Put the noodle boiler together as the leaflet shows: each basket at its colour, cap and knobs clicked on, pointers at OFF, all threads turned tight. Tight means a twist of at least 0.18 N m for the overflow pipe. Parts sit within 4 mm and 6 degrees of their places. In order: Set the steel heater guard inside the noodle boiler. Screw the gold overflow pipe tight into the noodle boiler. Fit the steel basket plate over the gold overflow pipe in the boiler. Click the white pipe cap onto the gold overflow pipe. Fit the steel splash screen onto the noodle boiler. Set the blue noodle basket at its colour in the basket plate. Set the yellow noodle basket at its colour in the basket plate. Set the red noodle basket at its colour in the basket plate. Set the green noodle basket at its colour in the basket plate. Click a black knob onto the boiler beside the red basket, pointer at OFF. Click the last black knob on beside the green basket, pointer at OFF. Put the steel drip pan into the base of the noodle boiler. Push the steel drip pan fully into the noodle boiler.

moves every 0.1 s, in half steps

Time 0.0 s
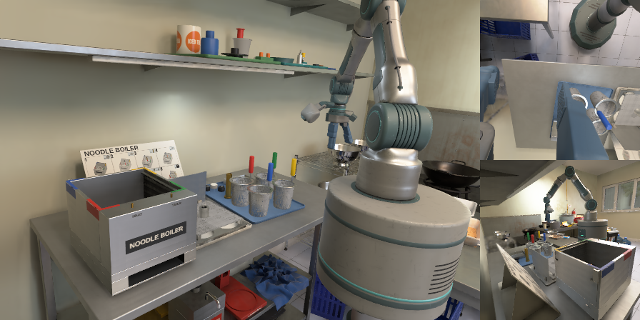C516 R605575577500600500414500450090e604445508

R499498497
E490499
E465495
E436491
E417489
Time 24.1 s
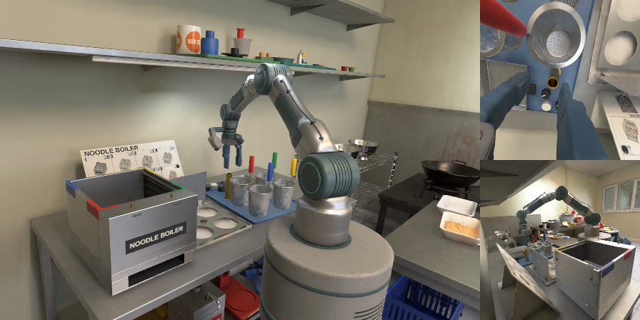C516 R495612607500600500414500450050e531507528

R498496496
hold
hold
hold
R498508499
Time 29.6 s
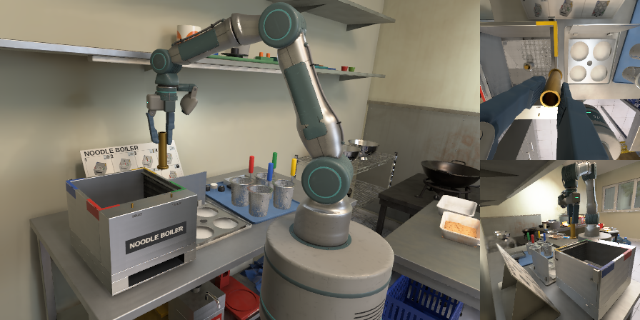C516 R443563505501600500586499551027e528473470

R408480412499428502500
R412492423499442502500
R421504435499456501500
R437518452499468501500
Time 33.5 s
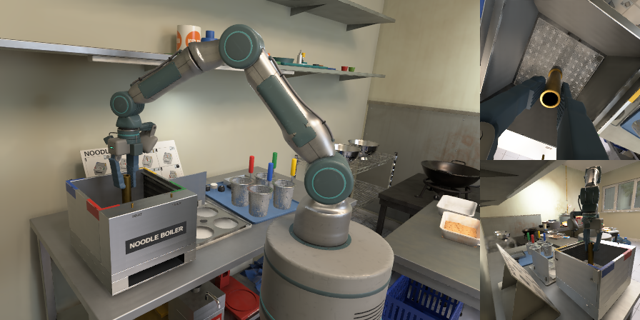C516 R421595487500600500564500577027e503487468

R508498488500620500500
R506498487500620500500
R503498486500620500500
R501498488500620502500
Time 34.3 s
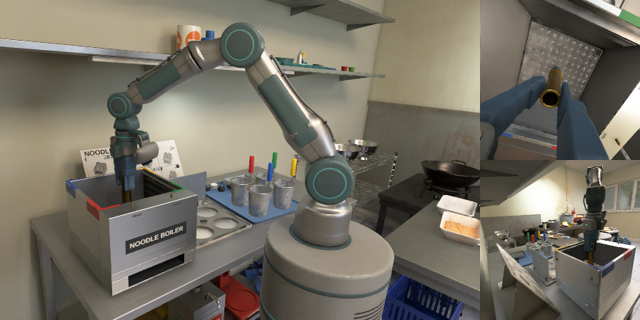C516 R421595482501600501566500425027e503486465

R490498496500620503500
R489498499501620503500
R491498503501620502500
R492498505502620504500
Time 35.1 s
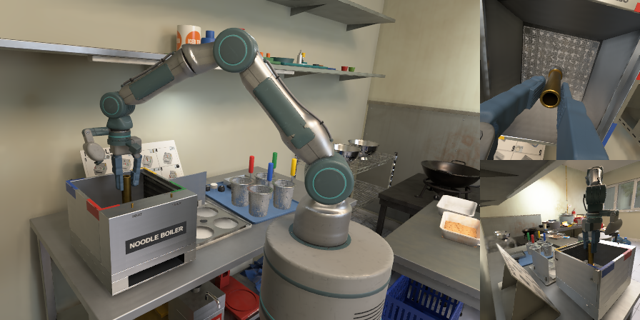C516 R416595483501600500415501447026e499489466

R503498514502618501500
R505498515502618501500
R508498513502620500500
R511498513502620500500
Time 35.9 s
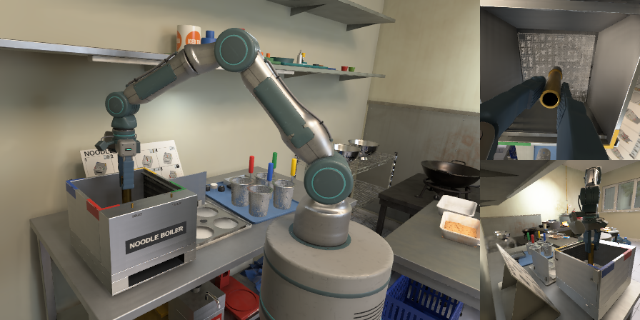C516 R417596488500600499461501592026e501489468

R513496499501570498500
R508496500500526498500
R506496499500504498500
hold
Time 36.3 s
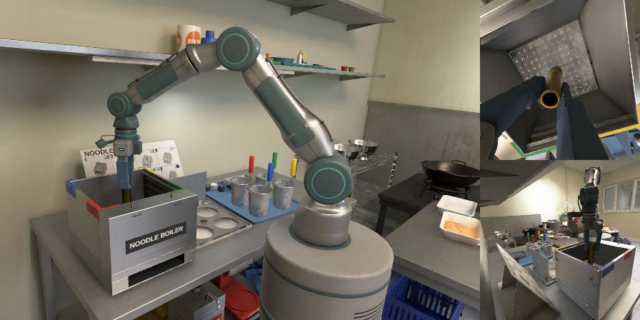C516 R418596488500600499492501600026e501488468

hold
R506498499500498498515
hold
hold
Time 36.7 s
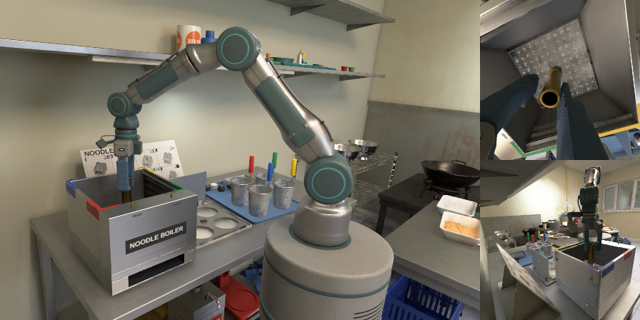C516 R419596488501600500492500600042e501488468

hold
R502496498500500500500
R502496500
R502494502500492500500
R496496502500452500500
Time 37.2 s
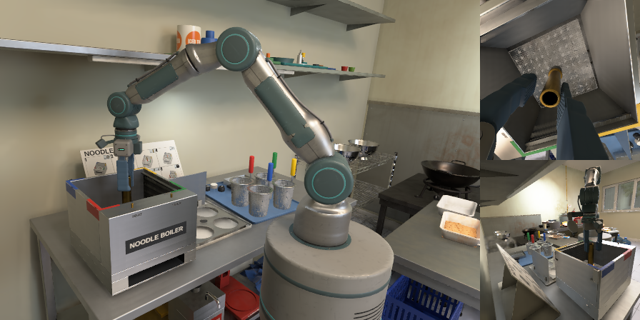C516 R419596488501600500490500599042e501489468

R490496499500408500500
R489498493500384500500
R491496490500380500500
R494496488500380500500
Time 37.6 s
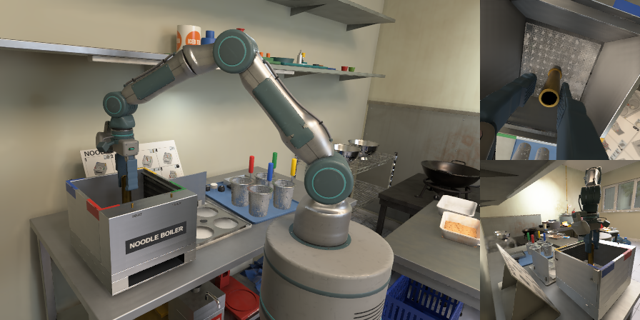C516 R416596487501600500425501566042e499490468

R495498486500380500500
R499498485500380500500
R502498485500382500500
R505496486498382500500
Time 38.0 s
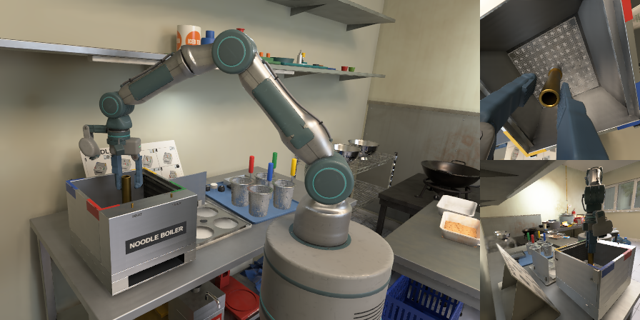C516 R415596484501600501401501486042e499490466

R508496485498380500500
R512496485500380500500
R513496487500380500500
R516496490500380500500
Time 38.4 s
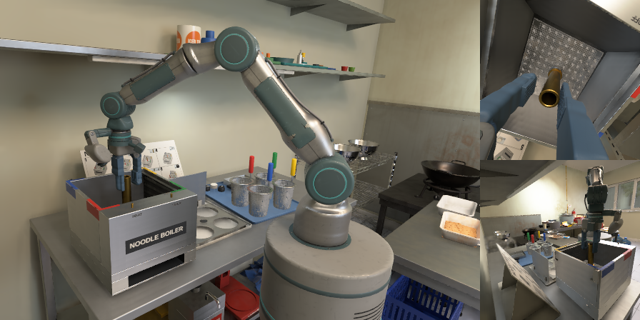C516 R416595482500600501447501415042e500488465

R518498496499380498500
R518498498500382500500
R518498502500382500500
R518496504500380500500
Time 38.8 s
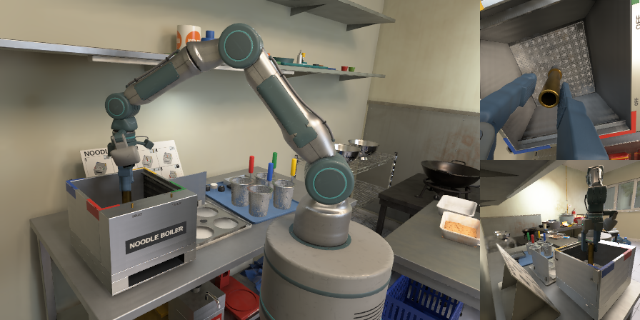C516 R420596481499600501529501404042e503486465

R517496507501380498500
R513496510501380498500
R512496511500380500500
R509498513500380500500
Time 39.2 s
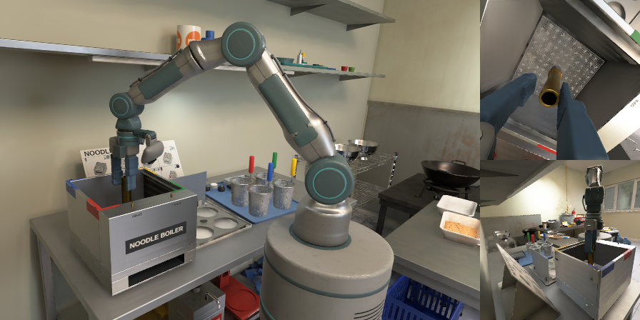C516 R422596483500600500592500461042e504486466

R506498515500382500500
R503498516500382500500
R500496514500380500500
R497496514502380500500
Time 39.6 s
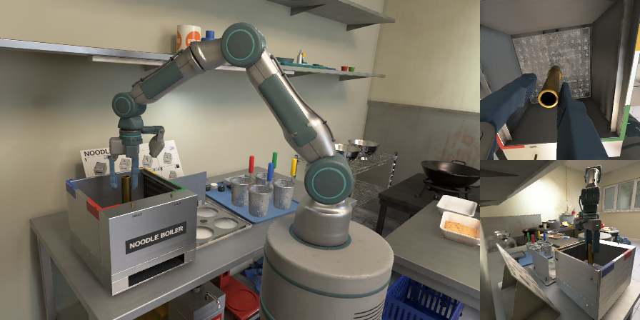C516 R422596486500600499590500544042e504486467

R493496510502388501500
R495498503500428500500
R497498497500472500460
hold
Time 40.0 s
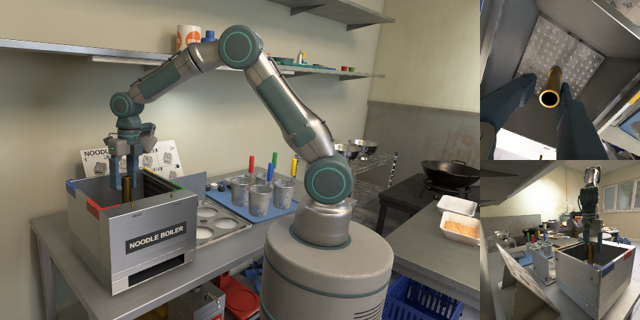C516 R421596487501600499554500584042e503487468

hold
hold
hold
hold
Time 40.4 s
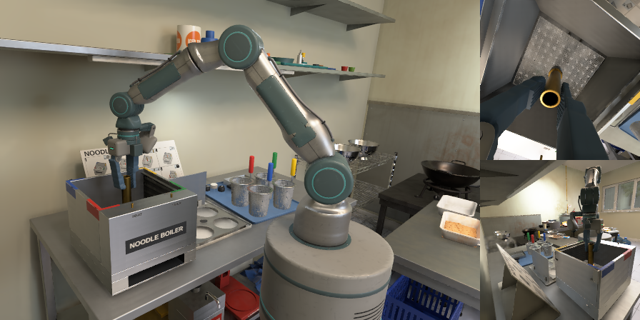C516 R421596487501600500554500584027e503487468

R503496498500508500500
R506498494500548500500
R509498492501592502500
R508498488501616502500
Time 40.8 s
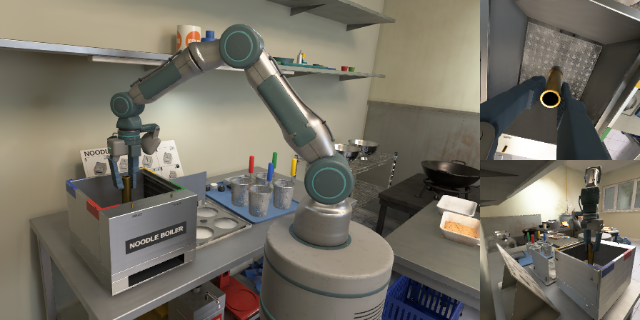C516 R421596486500600500579500562027e503487467

R506498487500620500500
R504498487499620502500
R501498488500620502500
R498498488500620502500
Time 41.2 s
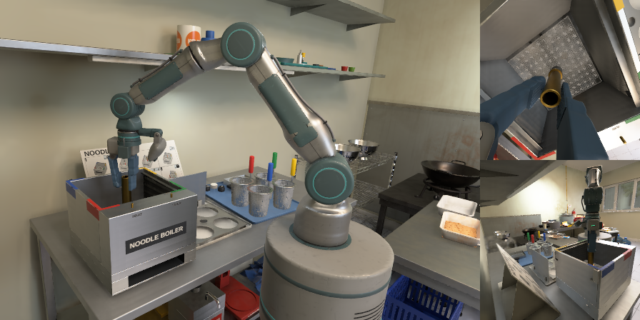C516 R422596484500600501598500480027e504486466

R496498491498618502500
R494498492499618503500
R493498493501620502500
R491498498501620501500
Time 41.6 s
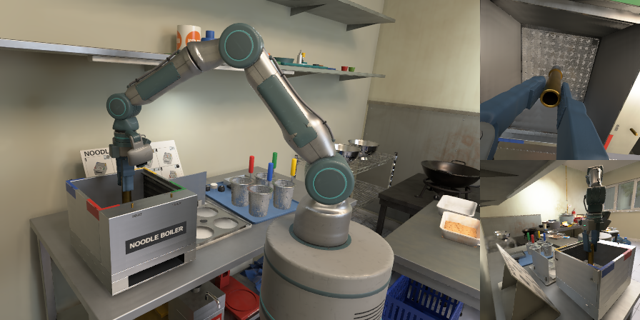C516 R420596482500600501549501413027e503487465

R491498500501620503500
R491498503501620502500
R492498505502620502500
R493498507502620502500
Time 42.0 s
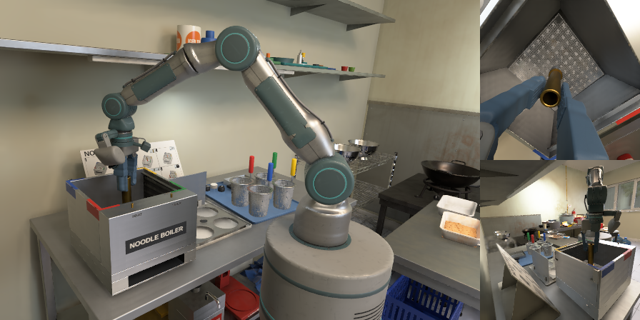C516 R417596482501600501465501406027e501488465

R495498510503620501500
R498498511501620502500
R501498513501620501500
R504498512502620501500
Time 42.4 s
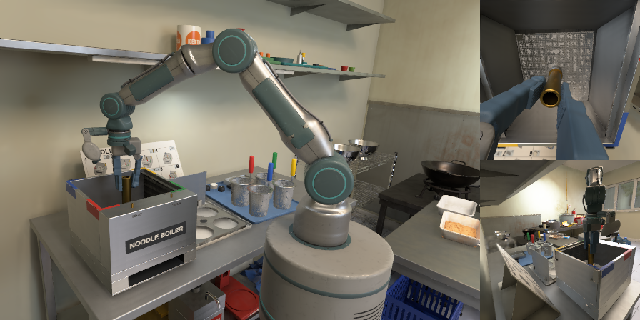C516 R415596484501600500406501466027e499490466

R506498513502620501500
R509498511502620500500
R511498511502620500500
R513498509500620500500
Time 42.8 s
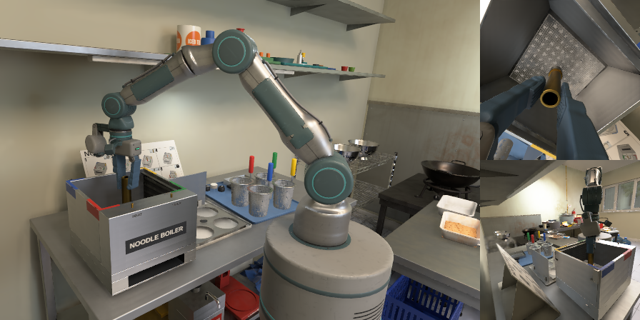C516 R416596486501600500413501550026e499490468

R516498507500620500500
R517498504500618500500
R516498502500610500500
R513498499500572500500
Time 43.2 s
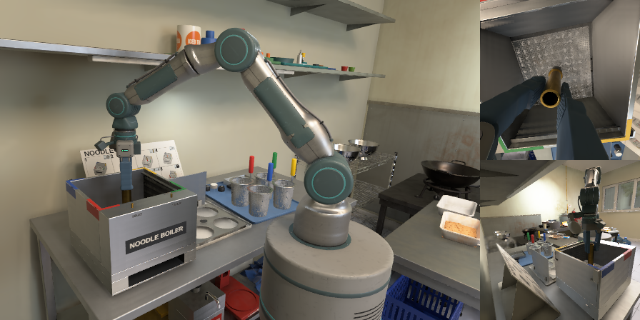C516 R418596488501600499479501598026e501489468

hold
R504498498500504500500
hold
R504498498500500500515
hold
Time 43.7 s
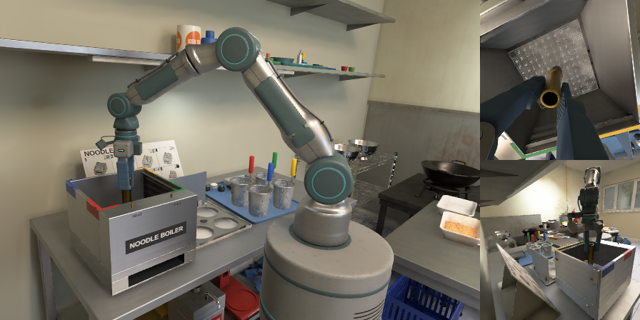C516 R418596488500600499492501600027e501489468

hold
hold
hold
R504496500
R502494502500492500500
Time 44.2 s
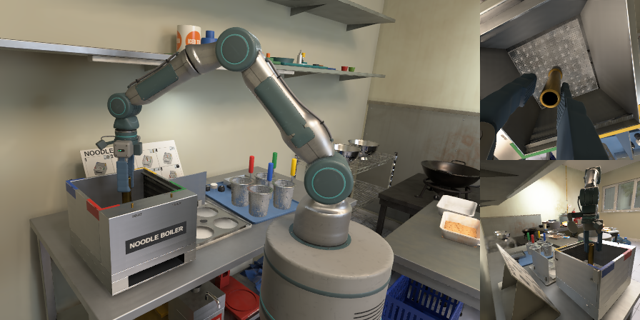C516 R419596488501600500492501600042e501489468

R496494502500452500500
R490496499500408500500
R489500494500384500500
R491498490500380500500
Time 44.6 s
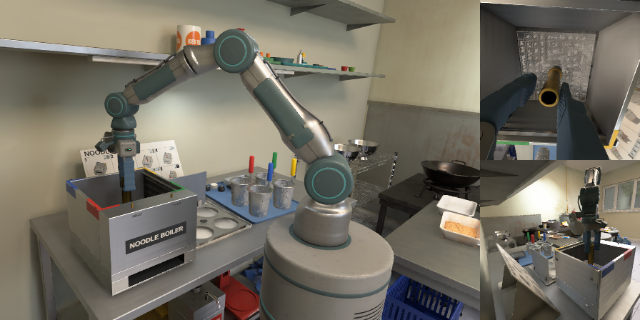C516 R417596488501600500441501581042e499490468

R492496487500380500500
R495496486500380500500
R498498485500380500500
R502498485500380500500
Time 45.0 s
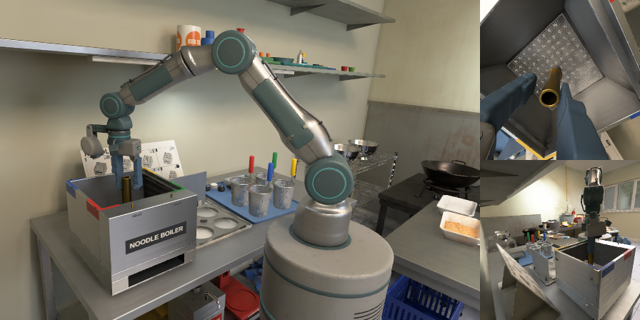C516 R415596485501600501400501507042e498491467

R505496486500380500500
R508496485500380500500
R512496485498382499500
R513496487498382499500
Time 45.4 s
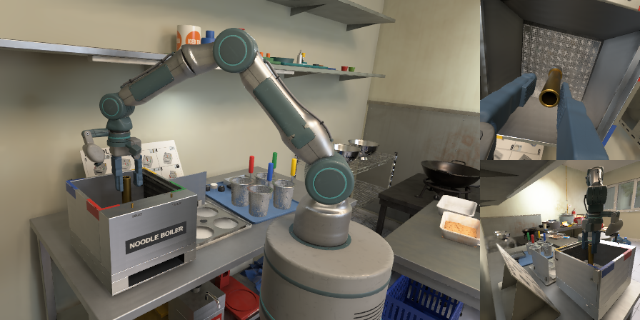C516 R416596482501600501430501429042e500489465

R516496493500380500500
R518498495500380500500
R518498498500380500500
R518498500500380500500
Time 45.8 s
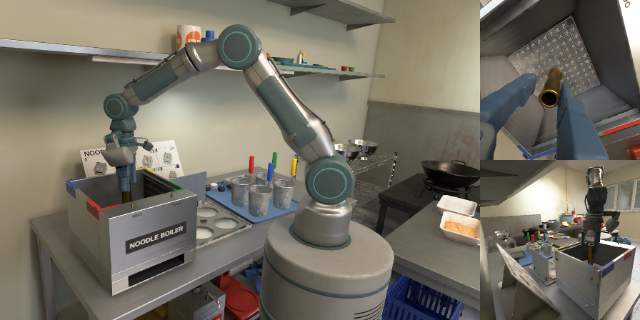C516 R419596481500600501509501400042e502487465

R518496504500380498500
R517496507501382498500
R513496510500382500500
R512498511500380500500
